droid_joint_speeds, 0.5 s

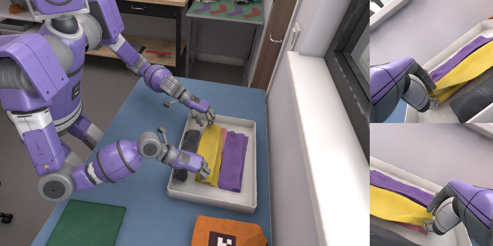R joints 37 25 -28 113 3 -60 45, 540 -112 56, 30 20 -93, 95 -7 29, 19, tips 15 30 125, 21 64 125, 4 64 125, -13 64 122. L joints 38 34 -35 117 -2 -60 45, 521 134 56, 34 -4 -94, -93 9 -34, 19, tips 15 -30 124, 21 -64 126, 4 -64 126, -12 -64 122. Torso joints 431. Base. Camera 582 -604 762, -14 71 -69, 97 23 3

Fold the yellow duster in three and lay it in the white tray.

[0.01, 0.02, 0.00, 0.04, 0.05, -0.05, -0.02, 0.73, 0.000, -0.006, 0.000, 0.000, 0.004, 0.000, 0.000, 0.007, 0.000, 0.000, 0.007, 0.000, 0.01, 0.02, 0.00, 0.04, 0.06, -0.08, -0.02, 0.73, 0.000, 0.007, 0.000, 0.000, -0.007, 0.000, 0.000, -0.007, 0.000, 0.000, -0.005, 0.000, 0.000, 0.000, 0.000, 0.000]
